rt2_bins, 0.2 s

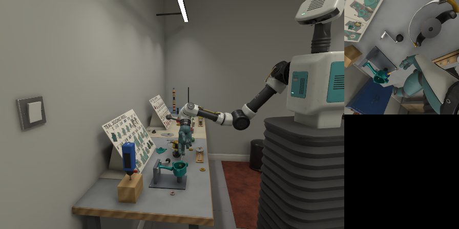R 541 -195 916, 11 98 -18, 10 -19 -98, 63, tips 15 9 124, 24 86 125, 6 88 125, -10 41 66, -21 39 59. Base. Camera 709 772 1300, -11 -97 -21, -99 12 -2

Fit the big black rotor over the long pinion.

0 129 123 131 109 110 141 91 128 124 128 128 127 128 128 126 128 128 127 129 128 128 128 128 128 128
